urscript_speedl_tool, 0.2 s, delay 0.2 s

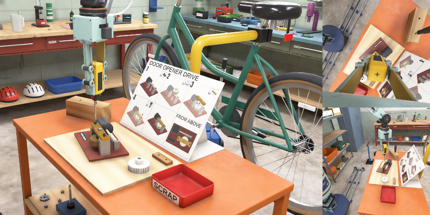R -213 390 1247, 0 100 0, 44 0 90, 41. Camera 1474, 1 35 94, 100 -4 0

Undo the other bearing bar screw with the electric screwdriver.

speedl(in_tool([0.000, 0.000, -0.006, 0.00, 0.00, 0.00]), a=5)
rq_move(209)
